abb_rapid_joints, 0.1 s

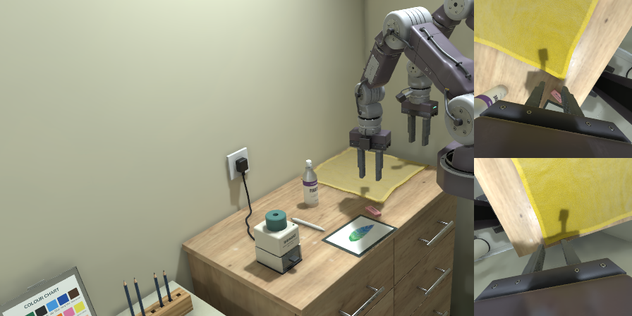R joints 14 47 103 0 30 -97, 436 -284 102, 0 0 -100, 99 -12 0, 40. L joints -24 49 98 -1 33 -54, 429 27 98, 0 1 -100, -98 -19 0, 40. Torso joints 767. Camera -308 1177 762, 70 -60 -39, -68 -72 -12
T_ROB_R: MoveAbsJ [14.4,47.0,103.1,-0.2,29.9,-97.5], vmax, fine, tool0;
T_ROB_R: g_MoveTo 40.0;
T_ROB_L: MoveAbsJ [-23.8,49.5,98.1,-0.7,32.6,-54.5], vmax, fine, tool0;
T_ROB_L: g_MoveTo 40.0;
Set_torso [767.4];

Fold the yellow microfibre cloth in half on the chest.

T_ROB_R: MoveAbsJ [15.0,49.5,103.9,-0.2,26.6,-106.0], vmax, fine, tool0;
T_ROB_L: MoveAbsJ [-26.8,52.4,96.7,-0.2,30.7,-59.5], vmax, fine, tool0;
